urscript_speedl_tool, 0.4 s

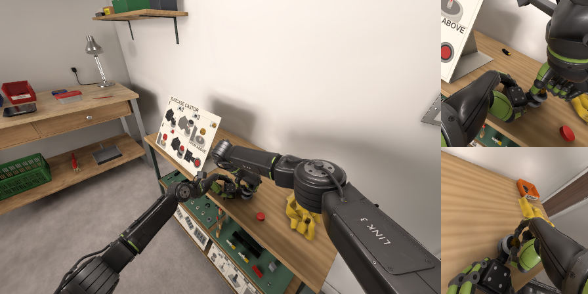R 110 532 480, -1 100 0, 100 1 4, 7, tips 16 31 106, 21 64 108, 7 44 68, -10 40 61, -22 40 55. L 40 545 487, 83 56 -5, -8 3 -100, 45, tips 19 -17 124, 25 -78 125, 8 -77 125, -10 -43 56, -22 -41 51. Base. Camera 575, 0 56 83, 100 0 0

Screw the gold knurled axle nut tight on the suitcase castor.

speedl(in_tool([0.004, 0.006, -0.002, 0.00, 0.00, -1.83]), a=5) # right
rq_move(226) # right
set_thumb([0.000, -0.002, -0.001]) # right
set_index([-0.004, 0.002, 0.000]) # right
set_middle([0.000, 0.000, 0.006]) # right
set_ring([0.000, -0.001, 0.005]) # right
set_little([0.001, 0.000, 0.004]) # right
speedl(in_tool([0.001, 0.000, 0.001, 0.00, 0.00, 0.00]), a=5) # left
rq_move(175) # left
set_thumb([0.000, 0.000, 0.000]) # left
set_index([0.000, 0.000, 0.000]) # left
set_middle([0.000, 0.000, 0.000]) # left
set_ring([0.000, 0.000, 0.000]) # left
set_little([0.000, 0.000, 0.000]) # left
set_base([0.000, 0.000, 0.000])
